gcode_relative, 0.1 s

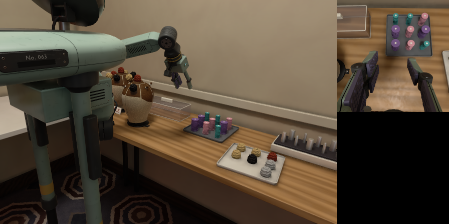R 687 -42 270, 55 2 -83, 2 -100 -1, 50. Base. Camera -214 -633 518, 75 56 -34, 61 -79 3

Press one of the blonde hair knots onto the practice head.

G91 G1 X1.5 Y-22.8 Z-8.7 A0.2 B-1.0 C0.3 S50.3
